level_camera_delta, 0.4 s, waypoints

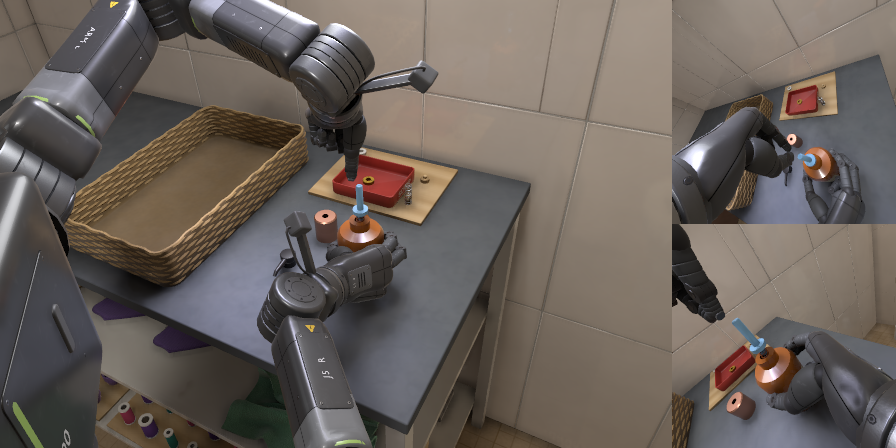R -1 579 664, -8 42 91, 100 0 8, 64, tips 16 8 124, 25 87 125, 6 88 126, -10 43 56, -22 42 51. L -9 445 679, 0 100 0, 3 0 -100, 0, tips 15 -36 124, 17 -51 125, 6 -43 69, -10 -41 61, -21 -40 55. Base. Camera 1472, -4 63 78, 100 7 0

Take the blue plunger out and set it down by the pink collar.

R501501500500500500485t502548486i498476497m499474495r500500500l501499500 L508503487500500500519t500513501i498481500m500500505r500501504l500500502 B500500500
